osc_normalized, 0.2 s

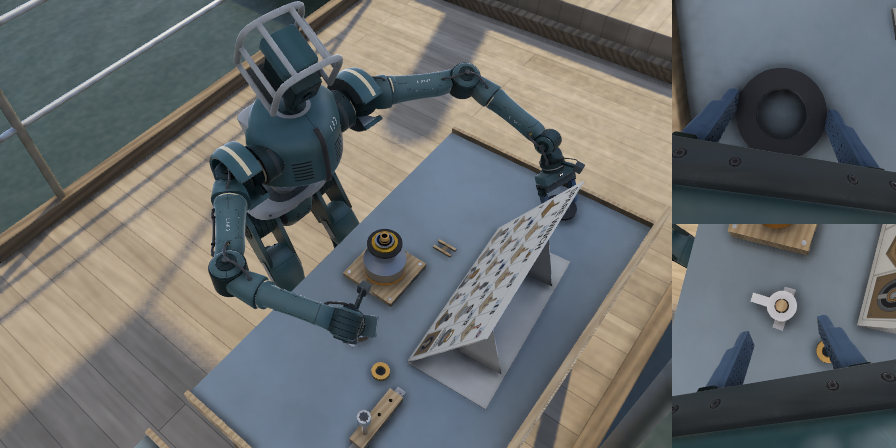R 518 -238 158, -30 40 -87, 81 59 -1, 70. L 601 521 28, 49 -8 -87, -18 -98 -1, 93. Base. Camera 1083 -711 1458, -50 39 -78, 67 74 -7

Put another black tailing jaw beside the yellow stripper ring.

[0.000, 0.000, 0.000, 0.000, 0.000, 0.000, -0.28, -0.205, -0.124, 0.087, 0.000, 0.000, 0.000, -0.51, 0.000, 0.000, 0.000]
